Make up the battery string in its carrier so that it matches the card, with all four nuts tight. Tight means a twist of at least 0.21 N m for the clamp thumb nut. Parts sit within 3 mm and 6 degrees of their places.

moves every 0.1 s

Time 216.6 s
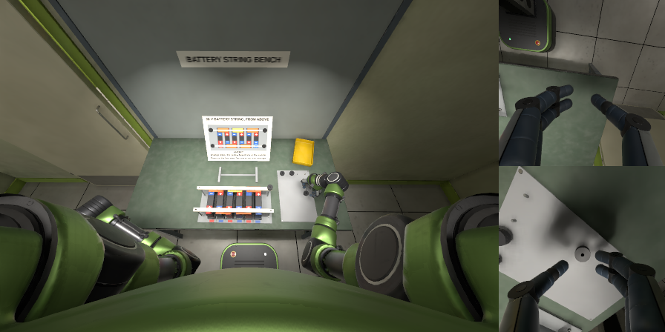C560 R587730339500600500569500428039t500471646i512528646m488527647e560659251 L355699288501600500400501497026t500522645i512479647m488479647e445659246 E500560

R499504499
hold
R500500499
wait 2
R500509499
R500518499
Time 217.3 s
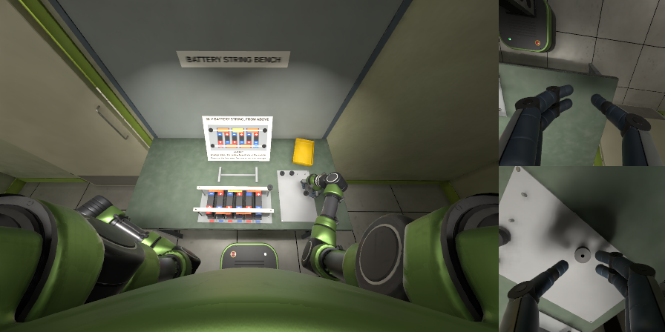C560 R587732339500600500569500428039t500471646i512528646m488527647e560659252 L355699288501600500400501497026t500522645i512479647m488479647e445659246 E500560

R500524500
R500523500t500504500i500496500m500495500
R500516500t500505500i500495500m500494500
Rt500505500m500494500
R500502499t500505500i500495500m500494500
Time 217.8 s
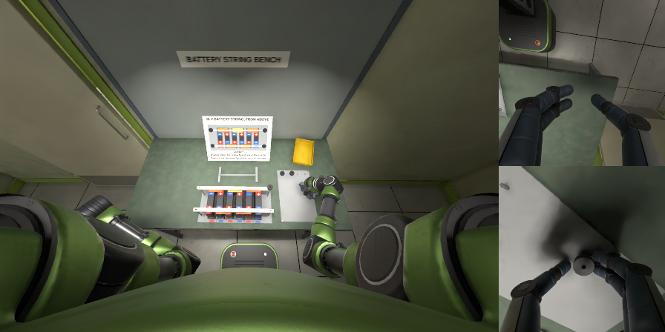C560 R587740339500600500569500428030t500476646i512524646m488522647e561658254 L355699288501600500400501497026t500522645i512479647m488479647e445659246 E500560

R500501498t500505500i500495500m500494500
Rt500505500i500495500m500494500
R500499499t500501500i500495500m500499500
Rt500501499i500499500m500498499
R500498499t500508498i500496499m500493498
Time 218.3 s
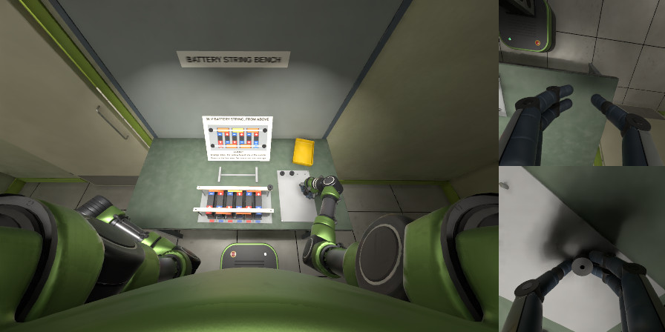C560 R587740340500600500569500428024t500478646i512519647m488519647e561658254 L355699289501600500400501497026t500522645i512479647m488479647e445659246 E500560

R500493499t500514495i500492497m500489496
R500487499t500518493i500488496m500486495
R500477499
R500471499i500487495m500485494
R501476499t500515494
